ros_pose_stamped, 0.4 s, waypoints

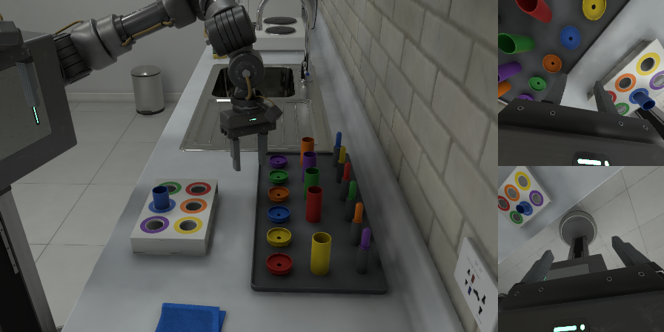R 295 -113 342, 0 0 -100, 0 -100 0, 110. L 558 239 126, 4 -6 -100, -66 -75 2, 51. Base. Camera 909 -556 606, -35 80 -49, 92 40 -2
right_pose: {position: {x: 0.2954, y: -0.1132, z: 0.3420}, orientation: {x: -1.000, y: 0.000, z: 0.000, w: 0.001}}
right_gripper: {position: 0.1100}
left_pose: {position: {x: 0.5581, y: 0.2394, z: 0.1262}, orientation: {x: 0.934, y: -0.355, z: 0.030, w: 0.020}}
left_gripper: {position: 0.0507}
base: {forward: 0.0000, left: 0.0000, turn_left: 0.000}

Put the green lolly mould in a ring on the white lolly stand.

right_pose: {position: {x: 0.2959, y: -0.1132, z: 0.3420}, orientation: {x: -1.000, y: 0.000, z: 0.000, w: 0.001}}
left_pose: {position: {x: 0.6781, y: 0.3266, z: 0.1108}, orientation: {x: 0.939, y: -0.343, z: 0.001, w: 0.000}}
base: {forward: -0.0001, left: 0.0000, turn_left: 0.001}
